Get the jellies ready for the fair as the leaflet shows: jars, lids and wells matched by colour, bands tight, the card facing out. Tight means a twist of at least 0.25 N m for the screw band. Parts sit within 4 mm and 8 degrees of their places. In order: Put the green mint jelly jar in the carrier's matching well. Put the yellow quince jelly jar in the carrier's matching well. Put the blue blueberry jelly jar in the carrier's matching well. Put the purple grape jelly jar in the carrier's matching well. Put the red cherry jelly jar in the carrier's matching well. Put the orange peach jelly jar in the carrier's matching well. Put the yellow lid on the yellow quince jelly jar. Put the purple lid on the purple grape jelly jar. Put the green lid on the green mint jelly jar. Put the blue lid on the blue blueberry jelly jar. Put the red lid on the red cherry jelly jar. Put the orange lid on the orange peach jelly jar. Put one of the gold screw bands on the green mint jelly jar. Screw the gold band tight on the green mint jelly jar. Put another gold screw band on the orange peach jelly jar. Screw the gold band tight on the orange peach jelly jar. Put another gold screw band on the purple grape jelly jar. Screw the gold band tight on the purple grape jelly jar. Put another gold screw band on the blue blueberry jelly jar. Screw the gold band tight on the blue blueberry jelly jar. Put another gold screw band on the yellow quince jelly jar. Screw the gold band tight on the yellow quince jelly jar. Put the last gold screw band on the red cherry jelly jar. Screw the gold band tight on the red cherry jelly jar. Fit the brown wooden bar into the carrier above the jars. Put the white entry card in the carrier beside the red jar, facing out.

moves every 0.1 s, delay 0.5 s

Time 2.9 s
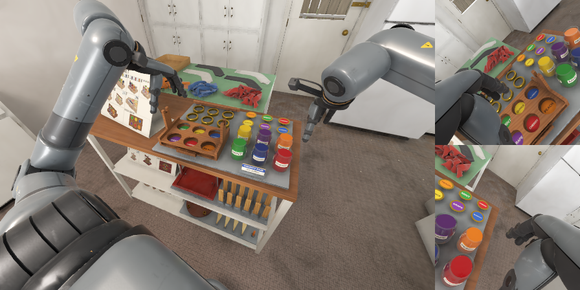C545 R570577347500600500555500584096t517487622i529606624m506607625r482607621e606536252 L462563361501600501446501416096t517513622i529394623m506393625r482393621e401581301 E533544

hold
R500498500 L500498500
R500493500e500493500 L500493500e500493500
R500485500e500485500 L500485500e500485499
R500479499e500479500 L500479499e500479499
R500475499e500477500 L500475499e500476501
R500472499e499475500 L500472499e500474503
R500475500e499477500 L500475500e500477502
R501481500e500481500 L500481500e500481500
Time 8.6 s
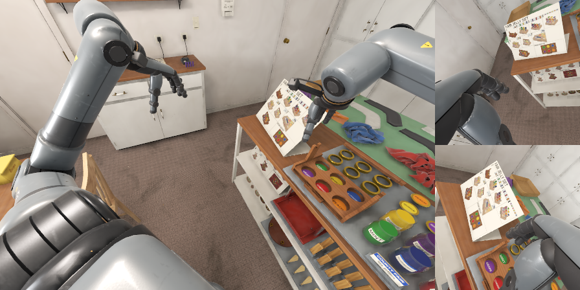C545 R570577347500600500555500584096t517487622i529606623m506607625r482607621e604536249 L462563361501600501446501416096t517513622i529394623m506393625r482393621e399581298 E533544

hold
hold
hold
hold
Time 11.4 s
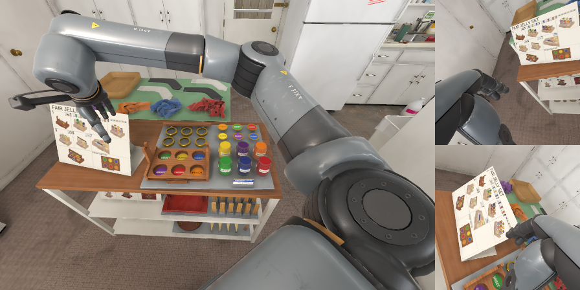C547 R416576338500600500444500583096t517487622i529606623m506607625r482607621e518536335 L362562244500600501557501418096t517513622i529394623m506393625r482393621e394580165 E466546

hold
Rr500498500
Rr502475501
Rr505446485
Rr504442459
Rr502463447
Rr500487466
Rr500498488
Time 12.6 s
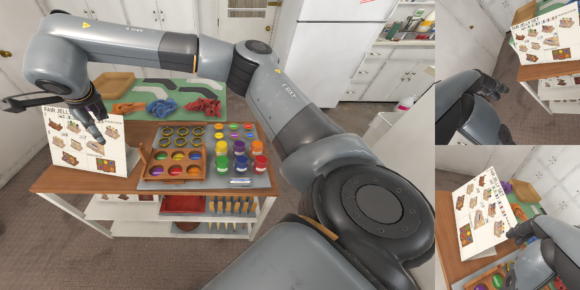C547 R414576337500600500442500582096t517487622i529606623m506607625r487541575e517536335 L362562242500600501558501419096t517513622i529394623m506393625r482393621e395580163 E465546

R500505491494501502500
R500506487490501503500e504504502
R499508482487501503500e504505502
R500510477484503504500e503507502
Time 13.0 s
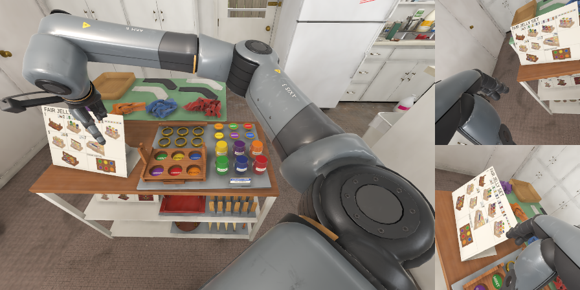C547 R414576337500600500442500582096t517487622i529606623m506607625r487540567e517536335 L362562242500600501558501419096t517513622i529394623m506393625r482393621e395580163 E465546

R500509472481504505500e505510503
R500507469477504505500e505511503
R500505467474505505500e506512503
R501502464471507505500e509517504
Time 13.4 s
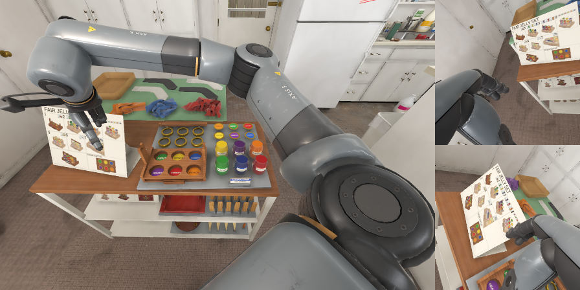C547 R414578332496599488443508582096t517487622i529606623m506607625r487540567e517537335 L362562242500600501558501419096t517513622i529394623m506393625r482393621e395580163 E465546

R501497463468509504500e510518504
R501492463464511503500e510517503 Le501499499
R501487465461513502500e511518503
R501481470459514501500e513519503
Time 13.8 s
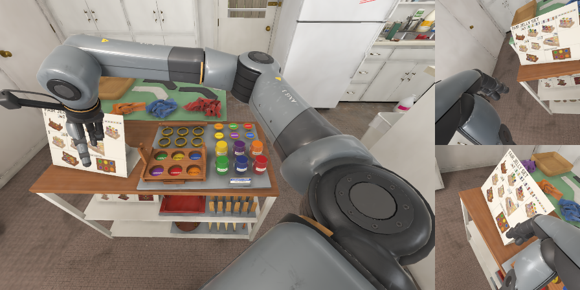C547 R414582318488591459447529580096t517487622i529606623m506607625r487540567e519541337 L362562242500600501558501419096t517513622i529394623m506393625r482393621e395580163 E465546

R500475476456515499500e514519502
R500471484454517496500e514522501
R500468493451518493500e515523500
R499469502449519491500e516524499
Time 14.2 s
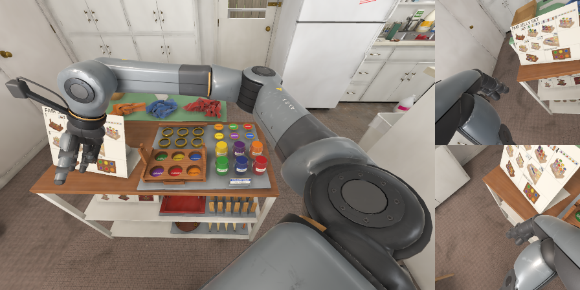C547 R414579300475559423455563563096t517487622i529606623m506607625r487540567e523548338 L362563242500600501558501419096t517513622i529394623m506393625r482393621e395580163 E465546

R498470513448519489500e517523498
R498474526446518486500e518523497
R498479537444518485500e520523496
R500482549444519486500e523522495
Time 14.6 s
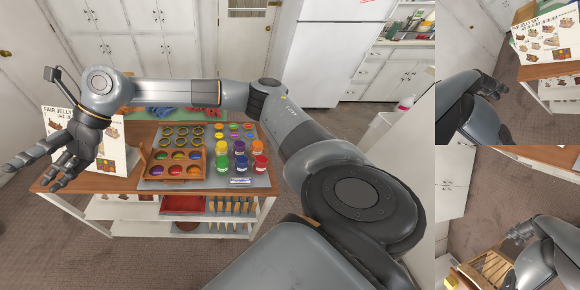C547 R413565291455504411470593519096t517487622i529606623m506607625r487540567e529556339 L362562242500600501558501419096t517513622i529394623m506393625r482393621e395580163 E465546

R505485562445520487500e528520494
R511489572446521488500e530517493
R519495579447523489500e534513492
R527504579449523489500e536511490
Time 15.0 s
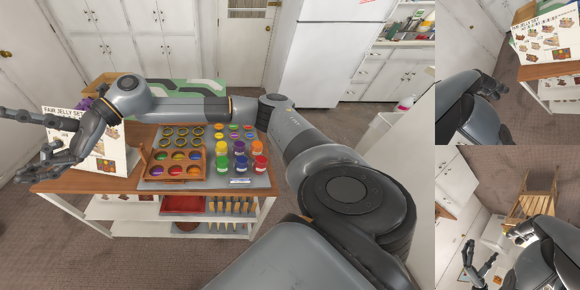C547 R411552300429456446485585450096t517487622i529606623m506607625r487540567e536565338 L362562242500600501558501419096t517513622i529394623m506393625r482393621e395580163 E465546

R533515574450521488500e536510488
R537525562451518487500e535507487
R538534548453516486500e534505486
R540541535453514485500e533503485
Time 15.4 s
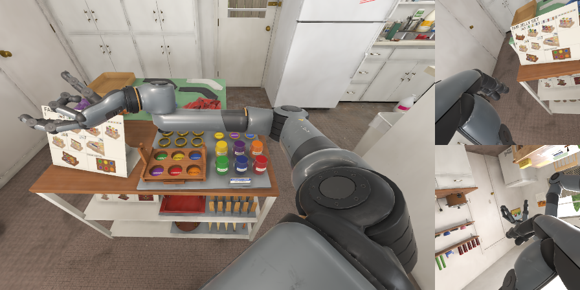C547 R413545330412454511474527407096t517487622i529606623m506607625r487540567e547573336 L362562242500600501558501419096t517513622i529394623m506393625r482393621e395580163 E465546

R543547522453513484500e532502484
R546548511454513483500e531503482
R550545506458515483500e529504480
R552538504464516483500e526504480
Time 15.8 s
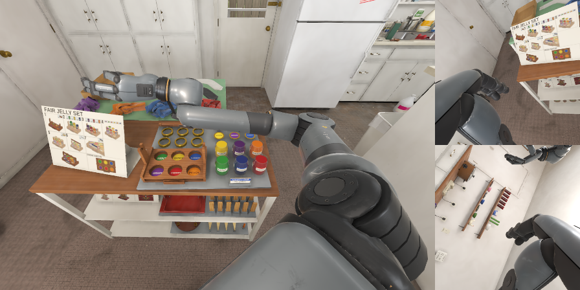C547 R427555361417500556447468421096t517487622i529606623m506607625r487540567e563575332 L362562242500600501558501419096t517513622i529394623m506393625r482393621e395580163 E465546

R553531505471517484500e524504480
R552526504475518485500e520504481
R552523502477519486500e518502482
R550519500480519487500e517500483
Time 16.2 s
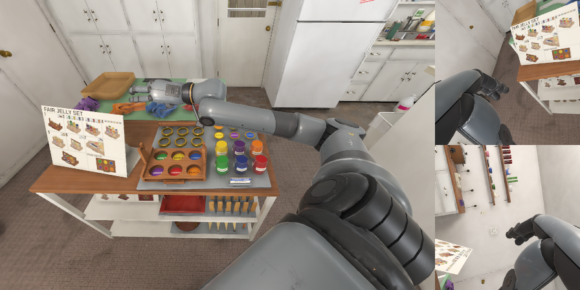C547 R447577369435557550424444467096t517487622i529606623m506607625r487540567e577575325 L362562242500600501558501419096t517513622i529394623m506393625r482393621e395580163 E465546

R547515499483518488500e515499485
R544512497485516488500e514498486
R540509496487515489500e511497488
R535507496489514491500e510496489
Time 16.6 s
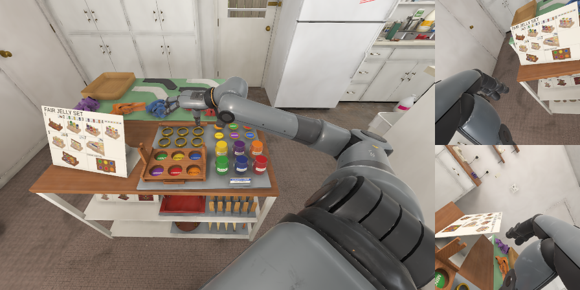C547 R470592370463588531410458511096t517487622i529606623m506607625r487540567e588577316 L362562242500600501558501419096t517513622i529394623m506393625r482393621e395580163 E465546

R530505496491513492500e509496491
R525504496493510493500e507496493
R519502497495508494500e505497495
R514501497496506496500
